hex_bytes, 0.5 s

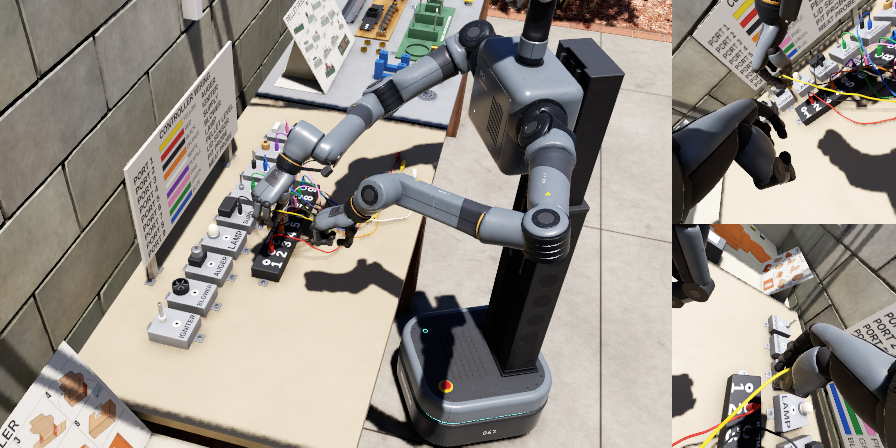R -127 1184 1340, -11 99 1, -69 -7 -72, 2, tips 17 36 123, 24 53 124, 6 55 124, -14 42 57. L 24 1168 1243, 1 100 0, 97 -1 -25, 10, tips 17 -28 108, 26 -64 109, 6 -44 75, -13 -40 66. Base. Camera 1361, 2 66 75, 100 -3 0

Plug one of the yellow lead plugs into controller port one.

82F829BCB7EE859835FFF8008008008008008008008008008008008007F78057FA800800800E50800800800800800800800800800800800800800800800
